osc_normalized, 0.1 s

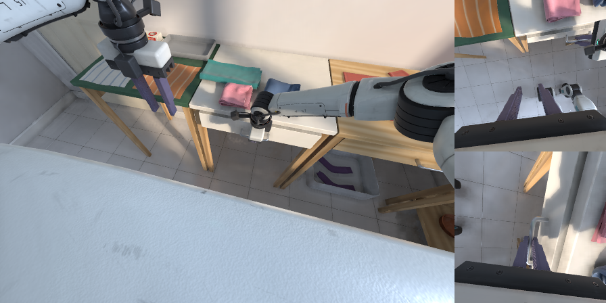R 541 -4 717, 25 0 -97, 97 1 25, 12. L 401 273 962, 0 0 -100, 0 -100 0, 45. Base. Head 14 60. Camera 135 16 1275, 48 12 -87, 25 -97 0

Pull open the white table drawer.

[-0.040, 0.001, 0.000, -0.002, 0.008, 0.000, 1.00, 0.000, 0.000, 0.000, 0.000, 0.000, 0.000, 0.30, 0.000, 0.000, 0.000, 0.000, 0.000]
